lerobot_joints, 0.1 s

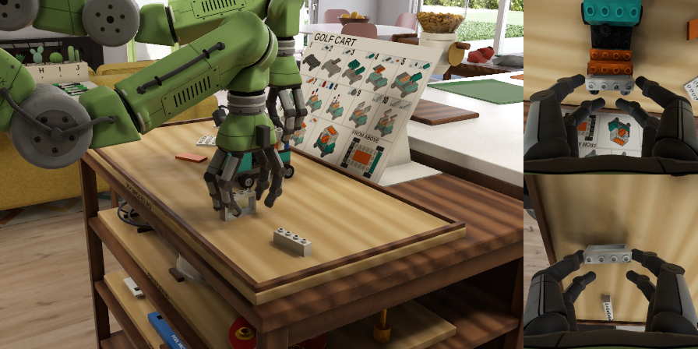R joints 1 -24 55 82 119 149 112, 427 -205 52, 0 0 -100, 100 9 0, 61, tips 19 -42 147, 18 35 147, -18 32 147, -18 -32 146. L joints -24 34 34 35 133 130 72, 602 -33 106, 0 0 -100, -9 100 0, 71, tips 18 43 146, 18 -45 147, -18 -16 142, -18 16 142. Torso joints 768. Base. Camera -14 -950 404, 50 80 -34, 85 -53 1
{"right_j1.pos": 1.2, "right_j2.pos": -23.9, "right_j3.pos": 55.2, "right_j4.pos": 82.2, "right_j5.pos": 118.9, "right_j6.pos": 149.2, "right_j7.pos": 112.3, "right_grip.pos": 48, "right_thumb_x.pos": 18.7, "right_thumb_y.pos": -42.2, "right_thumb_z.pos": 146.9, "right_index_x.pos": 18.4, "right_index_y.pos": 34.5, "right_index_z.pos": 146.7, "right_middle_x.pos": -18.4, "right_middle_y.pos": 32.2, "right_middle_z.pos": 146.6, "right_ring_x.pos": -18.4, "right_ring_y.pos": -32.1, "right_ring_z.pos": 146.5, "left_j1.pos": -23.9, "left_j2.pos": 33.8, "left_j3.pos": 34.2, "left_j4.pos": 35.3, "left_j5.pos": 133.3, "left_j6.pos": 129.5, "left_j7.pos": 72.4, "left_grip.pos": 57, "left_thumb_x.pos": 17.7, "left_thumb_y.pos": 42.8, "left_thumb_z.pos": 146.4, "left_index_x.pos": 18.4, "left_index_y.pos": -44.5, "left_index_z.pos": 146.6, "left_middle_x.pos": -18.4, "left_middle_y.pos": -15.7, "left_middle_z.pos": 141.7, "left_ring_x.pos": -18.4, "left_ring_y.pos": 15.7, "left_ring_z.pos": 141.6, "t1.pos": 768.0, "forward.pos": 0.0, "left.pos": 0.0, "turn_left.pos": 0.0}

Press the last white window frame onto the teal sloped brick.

{"right_j1.pos": 1.2, "right_j2.pos": -23.8, "right_j3.pos": 55.0, "right_j4.pos": 82.2, "right_j5.pos": 119.1, "right_j6.pos": 149.1, "right_j7.pos": 112.4, "right_grip.pos": 36, "right_thumb_x.pos": 18.7, "right_thumb_y.pos": -34.6, "right_thumb_z.pos": 145.9, "right_index_x.pos": 18.4, "right_index_y.pos": 24.7, "right_index_z.pos": 144.7, "right_middle_x.pos": -18.4, "right_middle_y.pos": 23.6, "right_middle_z.pos": 144.6, "right_ring_x.pos": -18.4, "right_ring_y.pos": -23.6, "right_ring_z.pos": 144.5, "left_j1.pos": -23.8, "left_j2.pos": 34.0, "left_j3.pos": 33.9, "left_j4.pos": 35.2, "left_j5.pos": 133.4, "left_j6.pos": 129.3, "left_j7.pos": 72.5, "left_grip.pos": 66, "left_thumb_x.pos": 18.3, "left_thumb_y.pos": 47.9, "left_thumb_z.pos": 146.4, "left_index_x.pos": 18.4, "left_index_y.pos": -49.6, "left_index_z.pos": 146.6, "left_middle_x.pos": -18.4, "left_middle_y.pos": -42.8, "left_middle_z.pos": 146.3, "left_ring_x.pos": -18.4, "left_ring_y.pos": 42.8, "left_ring_z.pos": 146.2, "t1.pos": 768.0, "forward.pos": -0.2, "left.pos": 0.1, "turn_left.pos": 0.0}
